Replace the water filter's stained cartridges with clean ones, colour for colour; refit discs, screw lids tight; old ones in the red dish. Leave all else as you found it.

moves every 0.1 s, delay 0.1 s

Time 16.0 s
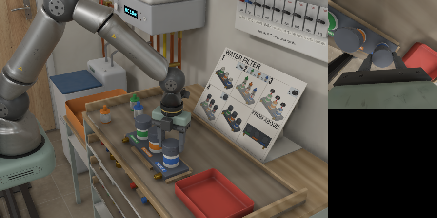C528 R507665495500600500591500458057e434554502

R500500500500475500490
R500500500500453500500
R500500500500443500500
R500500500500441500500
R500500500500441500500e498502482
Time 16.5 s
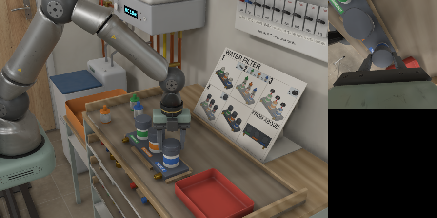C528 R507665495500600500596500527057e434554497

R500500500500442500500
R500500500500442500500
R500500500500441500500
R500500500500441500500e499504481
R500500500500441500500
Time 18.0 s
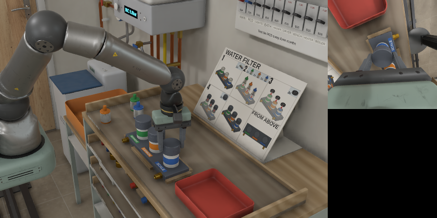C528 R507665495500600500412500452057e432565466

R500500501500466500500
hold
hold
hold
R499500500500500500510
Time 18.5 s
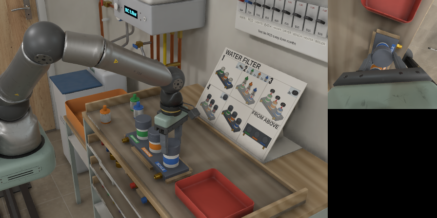C528 R507665495500600500439500421057e432568462

hold
hold
hold
R500501500500514500500
R500500500500537500500
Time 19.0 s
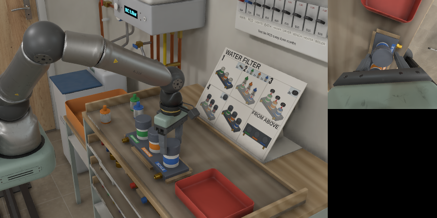C528 R507665495500600500427500432067e432567463

R500500501500553500500
R500500500500558500500
R500500500500559500500e501489519
R500499500501559500500
R500500500501559500500
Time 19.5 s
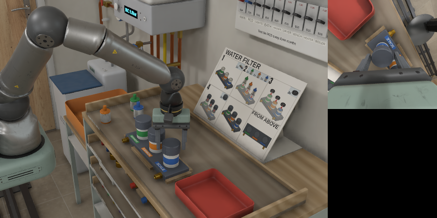C528 R507665495500600500403500524067e432560474

R501500500500559500500
R500500500500559501500
R500500500500558500500e501494517
R500500500500558500500
R500500500500559500500
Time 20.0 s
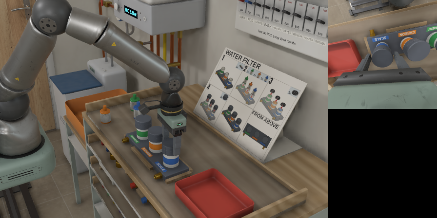C528 R507665495500600500491500600067e432556485

R500499500500559500500
R499500500500558500500e501497515
R500500500500558500500
R500500500500559500500
R500500501500559500500
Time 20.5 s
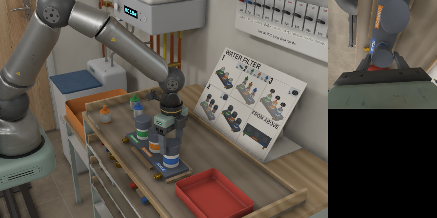C528 R507665495500600500580500560067e433554495

R500500500500558500500
R500500500500558500500e502499513
R500500500500559500500
R500500499500559500500
R500500500500558500500
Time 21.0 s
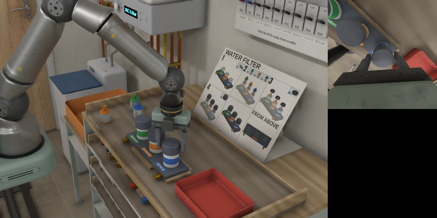C528 R507665495500600500589500455067e434554503

R500500500500545500500
R500500500500522500500
R500500500500505500460
R500500500500500500460
R500500500500499500460
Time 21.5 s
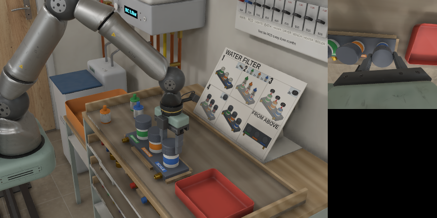C528 R507665495500600500563500422057e435554507

R500500500500499500490
R500500500500486500490
R500500500500463500490e498500487
R500500500500447500500
R500500500500442500500
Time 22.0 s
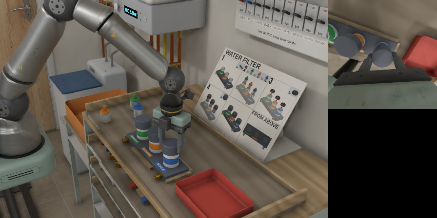C528 R507665495500600500592500461057e434554502

R500500500500441500500
R500500500500441500500
R500500500500441500500e498502482
R500500500500442500500
R500500500500442500500
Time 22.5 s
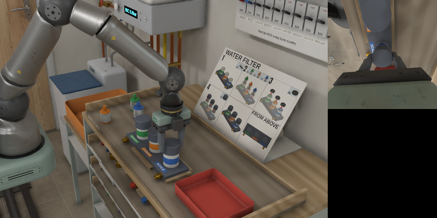C528 R507665495500600500575500566057e433554494

R500500500500441500500
R500500500500441500500e499504482
R500500500500441500500
R500500500500441500500
R500500500500442500500
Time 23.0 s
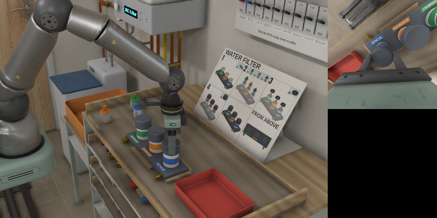C528 R507665495500600500473500596057e432556485

R500500500500442500500e499507479
R500500500500441500500
R500500500500441500500
R500500500500441500500
R500500500500441500500e499511478
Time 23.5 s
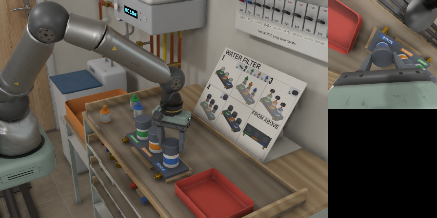C528 R507665495500600500402500517057e432561474

R500500500500442500500
R500500500500442500500
R500500500500441500500e500515478
R500499500500455500500
R500495500500479500500
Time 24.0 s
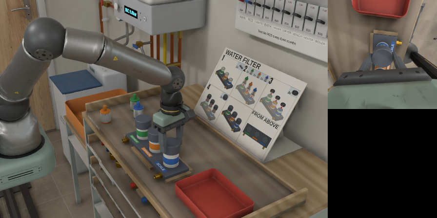C528 R507664495500600500435500424057e432568463

R500494500
hold
hold
hold
R500490501
R502480503500501500500
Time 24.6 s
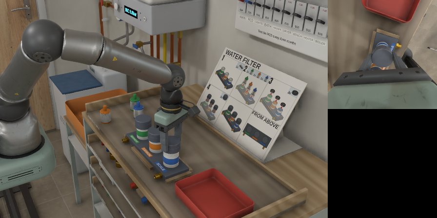C528 R507663495500600500438500421057e431567463

R510475512500506500500
R521476523500511500500
R530486534500515500500
R533499539500518500500
R531518537500517500500e536521522
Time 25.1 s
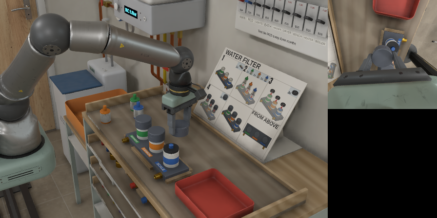C528 R519653509500600500422500437057e440568474

R525534530500513500500
R518547519500509499500
R510551511500505499500
R503546503
R500537500
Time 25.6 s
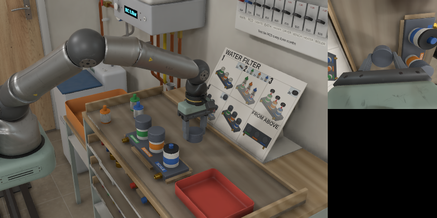C528 R528674519500600500414500449057e454581480

R500523500
R500512500500500500500
R499505500
hold
R500501499
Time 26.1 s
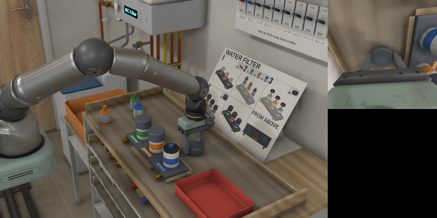C528 R528683519500600500414500449057e456583480

hold
R500501499500500500517
hold
hold
hold
R500498500
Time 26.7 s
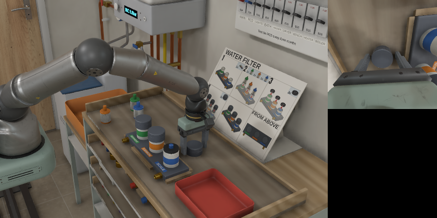C528 R528683519500600500414500449074e456584480

R500487500e497496498
R499474500e492490497
R496459495
R490450488
R478457475
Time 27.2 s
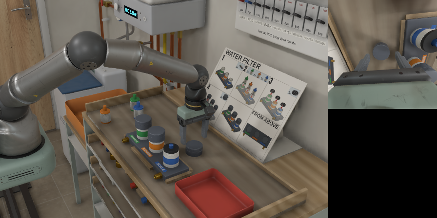C528 R526666516500600500414500449074e450575478

R467472463500500500489
R463487458e461477476
R465496460
R476501472
R487501485
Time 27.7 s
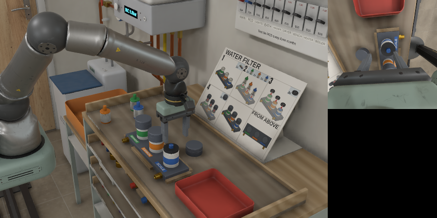C528 R508658496501600500414501449063e430563468

R495500495500500501500
hold
hold
hold
hold
R500510499
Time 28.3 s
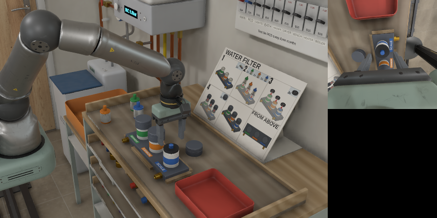C528 R507658495500600500414500449063e429563467

R500519499
R501518500
R500512500
R500507500
hold
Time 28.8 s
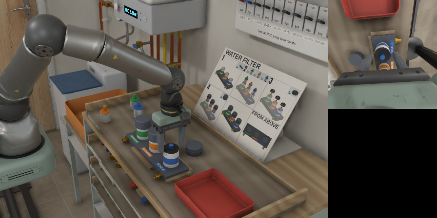C528 R507666495500600500414500449063e432565467

hold
R500499500500500500460
R500500500500500500460
R500500500500500500460
R500500500500500500490
